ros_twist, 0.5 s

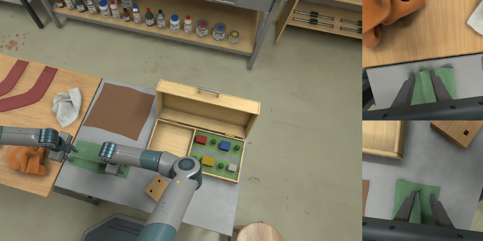R 481 10 20, 0 0 -100, -100 0 0, 40. L 475 272 19, 0 0 -100, 100 0 0, 41. Base. Camera 268 -339 1265, 39 10 -92, 25 -97 0

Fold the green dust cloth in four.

right_twist: {linear: {x: -0.018, y: 0.000, z: 0.000}, angular: {x: 0.00, y: 0.00, z: 0.00}}
right_gripper: {position: 0.056}
left_twist: {linear: {x: -0.018, y: 0.000, z: 0.000}, angular: {x: 0.00, y: 0.00, z: 0.00}}
left_gripper: {position: 0.056}
cmd_vel: {linear: {x: 0.000, y: 0.000}, angular: {z: 0.000}}
